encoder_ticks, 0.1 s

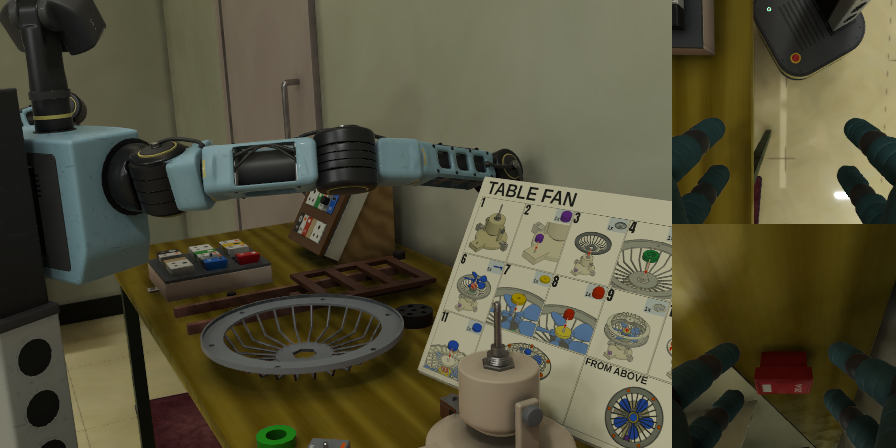R joints 103 65 -123 53 83 -87 24, 428 -663 42, -26 -35 -90, 80 -60 0, 58, tips 19 -37 131, 19 37 131, -19 37 131, -19 -37 131. L joints 132 94 -114 134 116 -101 15, 293 285 150, -13 -22 -97, -87 50 0, 78, tips 19 47 131, 19 -47 131, -19 -47 131, -19 47 131. Torso joints 597. Base. Camera -727 -1148 481, 78 58 -23, 59 -81 -6
3222,2793,652,2647,2992,1059,2322,58,19,-37,131,19,37,131,-19,37,131,-19,-37,131,3544,3114,756,3572,3366,900,2224,78,19,47,131,19,-47,131,-19,-47,131,-19,47,131,597,0,0,2048

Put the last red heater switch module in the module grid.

3198,2788,654,2641,2999,1078,2328,58,19,-37,131,19,38,131,-19,37,131,-19,-37,131,3544,3114,756,3571,3366,901,2224,78,19,47,131,19,-47,131,-19,-47,131,-19,46,131,597,0,0,2048
